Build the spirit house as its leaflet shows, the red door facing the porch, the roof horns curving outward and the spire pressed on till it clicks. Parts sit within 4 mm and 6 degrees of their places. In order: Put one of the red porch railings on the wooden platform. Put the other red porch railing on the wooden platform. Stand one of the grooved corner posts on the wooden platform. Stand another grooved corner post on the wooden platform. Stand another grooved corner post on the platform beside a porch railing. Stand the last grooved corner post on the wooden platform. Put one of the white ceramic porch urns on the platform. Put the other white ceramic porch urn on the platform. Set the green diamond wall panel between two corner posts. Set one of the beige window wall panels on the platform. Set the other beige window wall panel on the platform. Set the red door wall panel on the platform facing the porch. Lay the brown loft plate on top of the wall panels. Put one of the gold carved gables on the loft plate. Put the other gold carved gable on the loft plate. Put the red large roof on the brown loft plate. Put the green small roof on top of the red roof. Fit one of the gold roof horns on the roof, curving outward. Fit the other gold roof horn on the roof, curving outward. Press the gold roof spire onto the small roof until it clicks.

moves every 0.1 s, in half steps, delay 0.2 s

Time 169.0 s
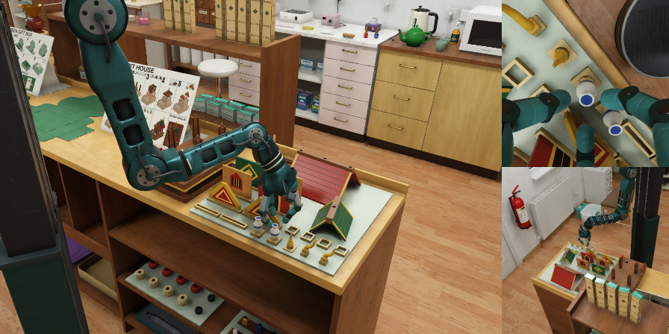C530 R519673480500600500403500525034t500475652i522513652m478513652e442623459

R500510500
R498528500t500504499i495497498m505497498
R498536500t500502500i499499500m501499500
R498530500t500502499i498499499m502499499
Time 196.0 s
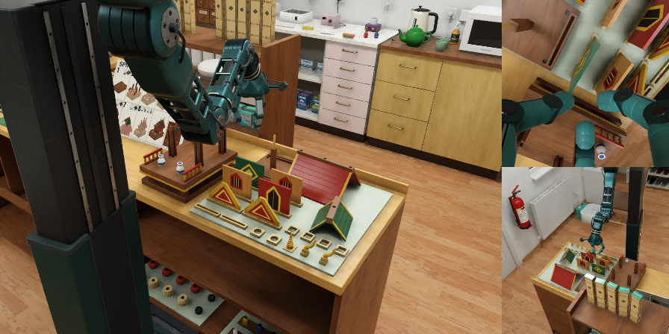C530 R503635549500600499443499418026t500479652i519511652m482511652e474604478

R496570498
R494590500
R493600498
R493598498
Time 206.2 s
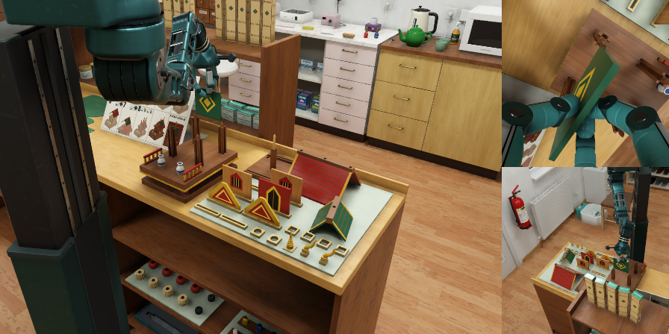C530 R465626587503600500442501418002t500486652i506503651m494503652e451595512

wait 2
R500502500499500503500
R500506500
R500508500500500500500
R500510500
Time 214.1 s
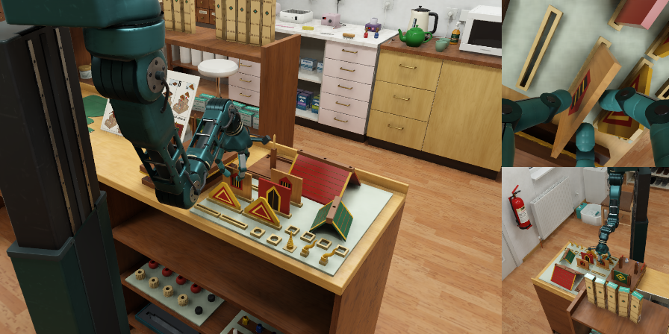C530 R491671535500600501443500418030t500476652i520512652m480512652e459639463

Rt500505500i496497500m504498500
Rt500505500
Rt500505500i496497500m504498500
Rt500505500i495497500m504498500
Rt500505500m504498500
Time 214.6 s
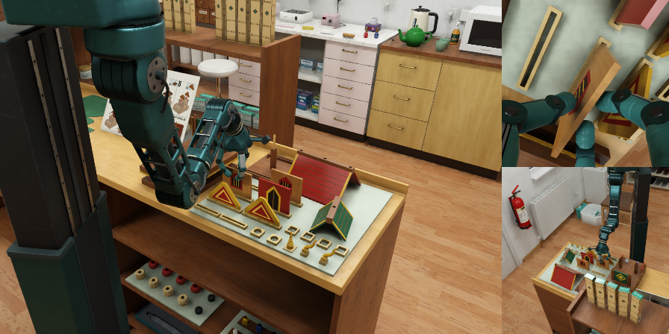C530 R491671535500600501443500418021t500482652i516509653m483510652e459639463

Rt500505500i495497500m504498500
Rt500505500i495497500m504498500
Rt500500499i499500500m504498500
Rt500499499m504497500
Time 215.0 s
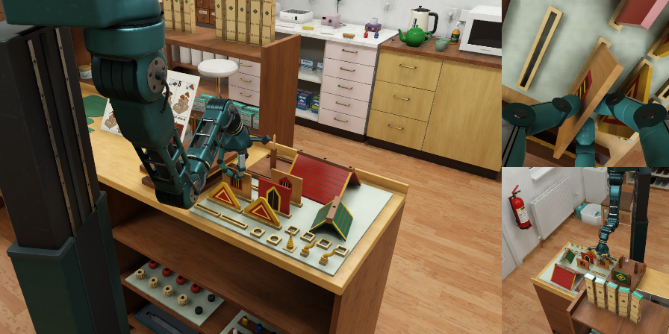C530 R491671534500600501443500418011t500487653i512507653m487507653e459639463

Rm505497500
Rt500503499i496498498m502499499
Rt500508497i490494495m507496495
Rt500513494i485492492m511493492
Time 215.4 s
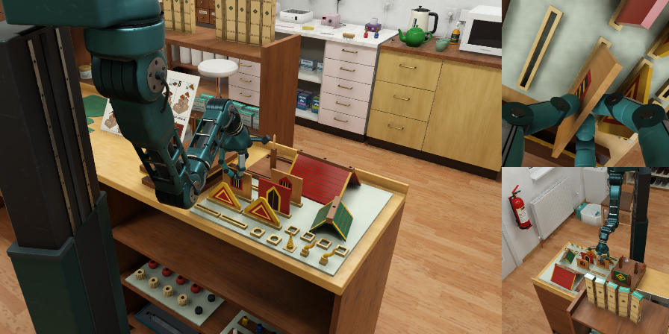C530 R491671535500600501443500418009t500485653i511506653m491505653e459639463

Rt500513494i486492492m513492492
R500488500i488493492m512493492
R501474502500502500500i488493492
R505456513502504499500
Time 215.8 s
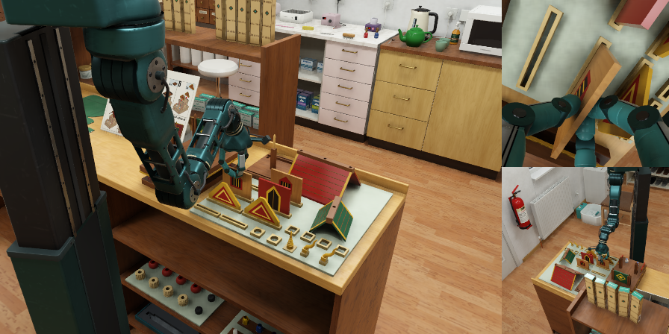C530 R491670535500600501443500418003t500486653i507504651m493504651e459639463

R509442529504504500500
R514428549507506501500
R520422564507510501500
R522416568510510502500
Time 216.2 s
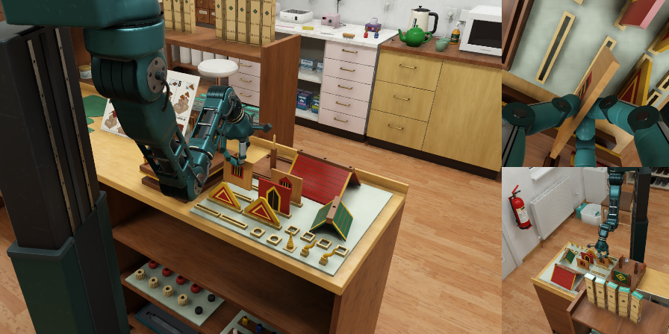C530 R493658541500600504441503420002t500486653i506504651m494504650e462635471

R519412567511512503500
R513410563513514507500
R503410562516518509500
R487416561520524521500
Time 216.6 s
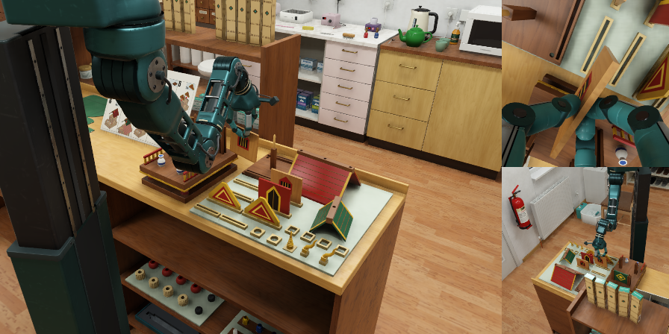C530 R497640555498599512433507426002t500486653i506504651m494504650e468624487

R475422563524532533500
R464436560526536541500
R456452553524538546500
R453464548523538551500
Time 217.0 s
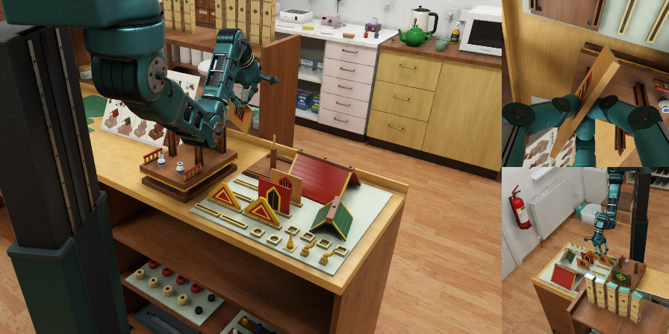C530 R491623569481593530417502444002t500486653i506504651m494504650e471614496

R455470544523540551500
R462470540521542552500
R467468540516540552500
R473466539515540553500t500513493i489493493m510494493
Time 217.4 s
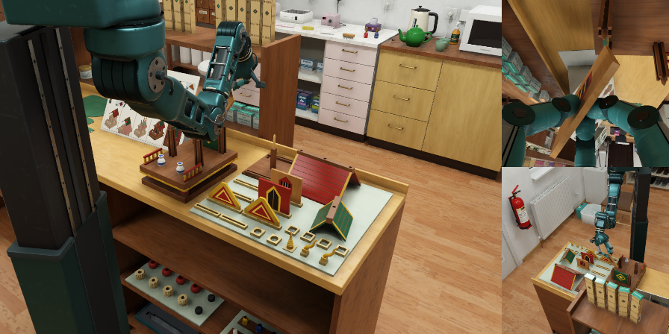C530 R481616580461575553408475468002t500486653i506504651m494504650e471612497

R479466538515542553500
R485466535512542553500
R490466532510542553500
R498468530507544553500
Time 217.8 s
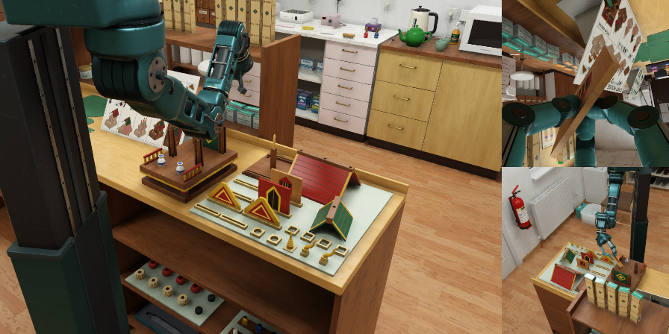C530 R476608589456552573418443491002t500486653i506504651m494504650e471611498

R503470528506544554500
R507472526505544552500
R512476523503544553500
R515482519500542552500
